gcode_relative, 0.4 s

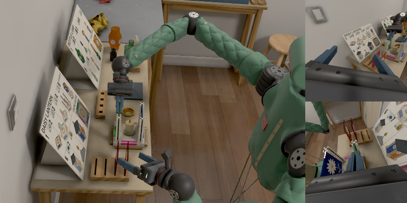R 756 -168 915, 2 83 -56, 100 -3 0, 4. L 717 230 1038, 74 -67 -11, -64 -63 -43, 110. Camera 800 1238 2115, -10 -77 -63, -99 6 9

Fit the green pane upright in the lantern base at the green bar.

T1 G91 G1 X0.1 Y0.1 Z-6.8 A0.0 B0.0 C0.0 S0.0
T2 G91 G1 X-0.3 Y0.1 Z0.2
